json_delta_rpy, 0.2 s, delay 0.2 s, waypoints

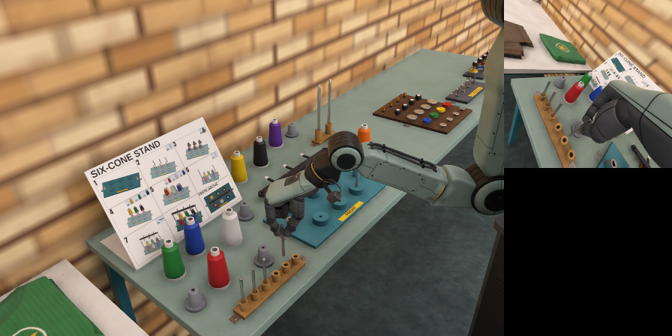R 271 405 969, 4 7 -100, 56 82 8, 0, tips 19 44 149, 22 67 151, 8 53 80, -14 51 71. Base. Camera -505 753 1667, 80 -29 -52, -38 -92 -7

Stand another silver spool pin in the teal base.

{"arm": {"position": {"x": 48.7, "y": -77.0, "z": 3.6}, "rotation": {"roll": -0.2, "pitch": 0.1, "yaw": -0.9}, "thumb": {"thumb_x": 2.2, "thumb_y": 9.8, "thumb_z": -2.7}, "index": {"index_x": 1.2, "index_y": -9.5, "index_z": -3.3}, "middle": {"middle_x": 0.0, "middle_y": 1.0, "middle_z": -3.1}, "ring": {"ring_x": 0.0, "ring_y": 1.0, "ring_z": -2.0}}}
